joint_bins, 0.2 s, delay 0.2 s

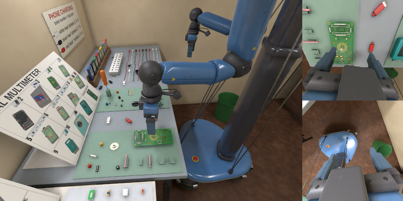R joints 10 -26 131 0 -105 -10, 266 -250 98, 0 0 -100, 0 -100 0, 94. L joints 38 -11 113 1 -102 -24, 304 390 62, 1 -1 -100, 24 -97 1, 90. Torso joints 757. Base. Camera 153 751 509, 30 -70 -65, -93 -36 -4

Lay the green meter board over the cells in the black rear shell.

128 128 128 128 128 128 255 132 129 123 128 133 129 243 128 128 128 128
